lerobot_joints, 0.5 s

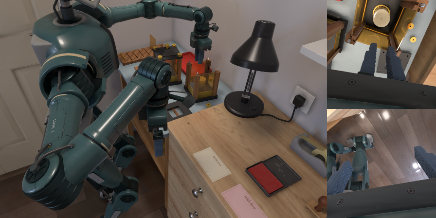R joints 111 92 -86 135 -72 108 -134, 269 -349 1075, 0 -1 -100, 0 -100 1, 110. L joints 86 34 -80 86 85 -97 67, 522 170 994, 1 1 -100, 28 -96 0, 18. Torso joints 406. Base. Camera 231 -821 1597, 9 74 -67, 99 -13 0
{"right_j1.pos": 110.9, "right_j2.pos": 91.6, "right_j3.pos": -86.0, "right_j4.pos": 135.1, "right_j5.pos": -72.3, "right_j6.pos": 108.1, "right_j7.pos": -133.9, "right_grip.pos": 100, "left_j1.pos": 85.6, "left_j2.pos": 34.3, "left_j3.pos": -79.7, "left_j4.pos": 86.0, "left_j5.pos": 85.0, "left_j6.pos": -97.4, "left_j7.pos": 67.4, "left_grip.pos": 16, "t1.pos": 405.9, "forward.pos": 0.0, "left.pos": 0.0, "turn_left.pos": 0.0}

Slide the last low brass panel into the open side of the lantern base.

{"right_j1.pos": 110.9, "right_j2.pos": 91.7, "right_j3.pos": -86.0, "right_j4.pos": 135.1, "right_j5.pos": -72.3, "right_j6.pos": 108.1, "right_j7.pos": -133.9, "right_grip.pos": 100, "left_j1.pos": 88.1, "left_j2.pos": 55.2, "left_j3.pos": -77.4, "left_j4.pos": 102.4, "left_j5.pos": 90.7, "left_j6.pos": -100.9, "left_j7.pos": 80.6, "left_grip.pos": 16, "t1.pos": 406.2, "forward.pos": 0.0, "left.pos": -0.3, "turn_left.pos": 0.0}
